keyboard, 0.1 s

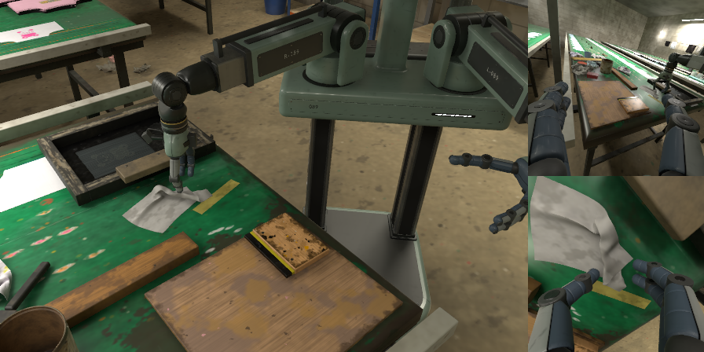R -202 694 911, 1 100 2, 12 -2 99, 46, tips 0 -32 146, 12 31 147, -12 31 147. L 374 507 633, -98 10 -18, -20 -19 96, 126, tips 0 75 145, 12 -74 147, -12 -74 147. Camera 747, 0 60 80, 100 0 0

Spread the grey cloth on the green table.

R> f3 s3 q2
